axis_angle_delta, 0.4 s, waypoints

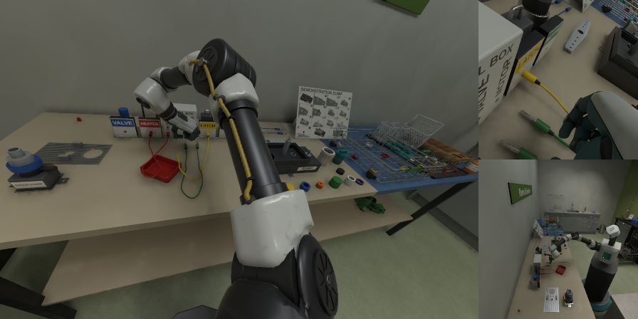R 496 -562 61, 11 -12 -99, -74 -67 -1, 12, tips 17 28 106, 17 67 108, 6 44 74, -10 40 66, -21 39 59. Base. Head -67 34. Camera 118 -86 448, 21 -76 -61, -90 -39 17

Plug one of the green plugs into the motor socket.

position: 1.1 -1.0 -5.5; rotation: -0.29 -0.17 -0.94 1.1; gripper: 1.2; thumb: -0.1 0.0 0.0; index: 0.0 0.0 -0.1; middle: 0.0 0.0 0.0; ring: 0.0 0.0 0.0; little: 0.0 0.0 0.0
base: 0.0 0.0 0.0
